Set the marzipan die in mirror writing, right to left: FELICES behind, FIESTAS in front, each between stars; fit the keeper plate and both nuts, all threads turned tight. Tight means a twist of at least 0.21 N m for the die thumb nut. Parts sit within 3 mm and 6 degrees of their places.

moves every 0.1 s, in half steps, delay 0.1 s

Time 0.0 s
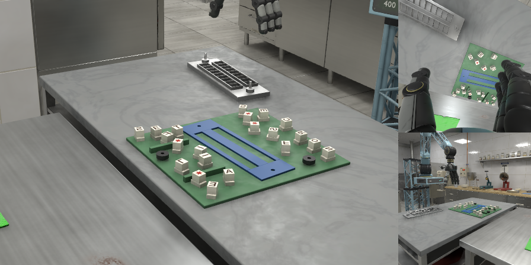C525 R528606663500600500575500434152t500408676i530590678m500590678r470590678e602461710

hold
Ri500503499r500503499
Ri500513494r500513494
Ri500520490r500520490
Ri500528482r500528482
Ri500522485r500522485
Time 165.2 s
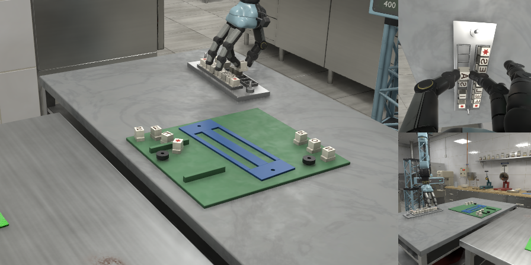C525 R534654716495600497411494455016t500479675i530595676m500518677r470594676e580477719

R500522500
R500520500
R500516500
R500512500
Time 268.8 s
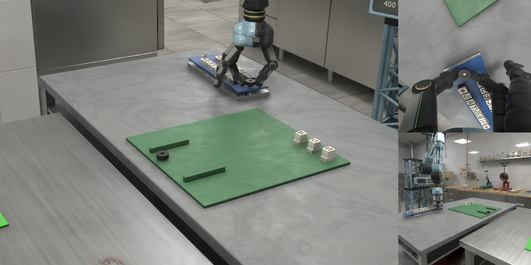C525 R539660693500600500402500518023t500475675i530595676m500521677r470595676e582484677

hold
hold
R500500498500486500500t500507498m500489496
R500498498500468500500t500499500m500499500
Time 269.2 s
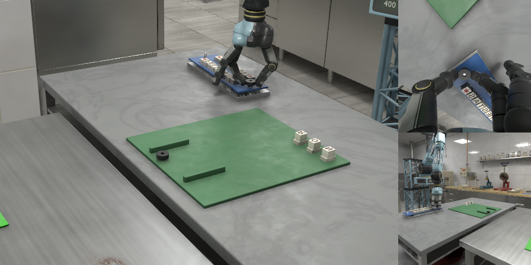C525 R539660693500600500402500520023t500475675i530595676m500521677r470595676e582484678

R500492498500436500500m500501500
R500486498500408500500
R502488499500394500500t500499500e497484545
R502496499500394500500m500500499e493490544
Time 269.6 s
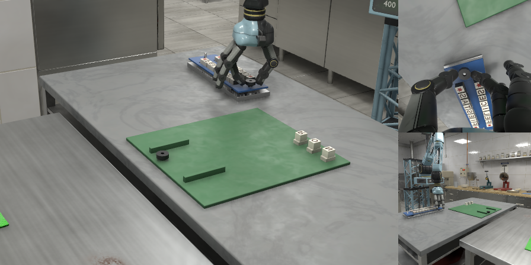C525 R539658693500600500405500467027t500474675i530595676m500524678r470595676e582481685

R500500498500394500500
R500500498500394500500t500500499
R500500500500396500500t500501500m500499500
R500500500500396500500t500501500i500504498m500500501r500504498
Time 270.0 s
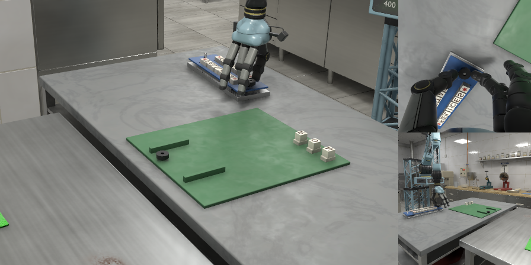C525 R539658692500600500458500409028t500473675i530595676m500524677r470595676e579480695

R500500498500396502500t500499501i500516492m500501501r500516492e490498539
R500500498500396502500i500517491r500517491
R500500498500396500500i500515491m500501500r500515491
R500500500500396500500
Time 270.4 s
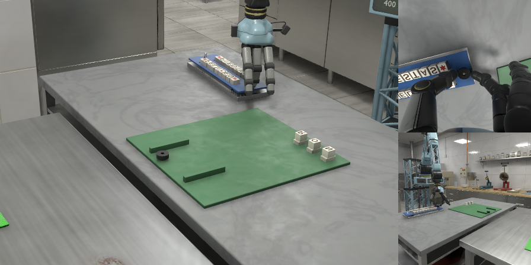C525 R539658692499600500536500407029t500472676i530609669m500525678r470609669e577480703

R500500500500396500500
R502500500500396500500
R500500498500396500500e494506540
R500502500500396502500i500501499r500501499
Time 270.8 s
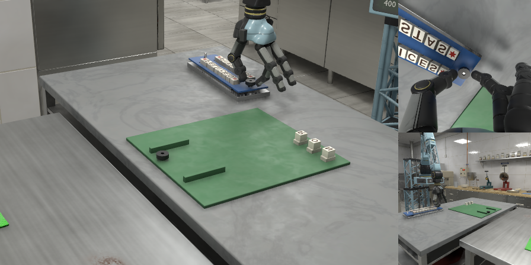C525 R539658692500600500592500460030t500472676i530614665m500526678r470614665e576481713

R500508500500396502500i500506496r500506496
R500512500500402500500i500507495r500507495
R500510500500440500500
R500504500500480500500i500503497r500503497
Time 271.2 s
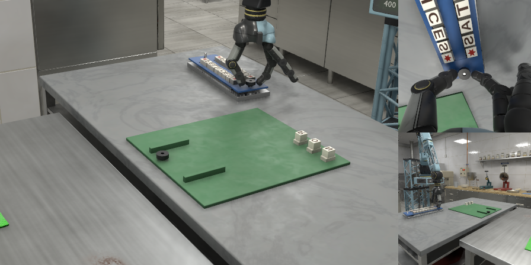C525 R539660692500600500595500532030t500472676i530621661m500526678r470621661e573484721

Rt500499500i500502498m500501500r500502498
Ri500503497r500503497
Rt500502500m500499500
Rt500501500m500499500
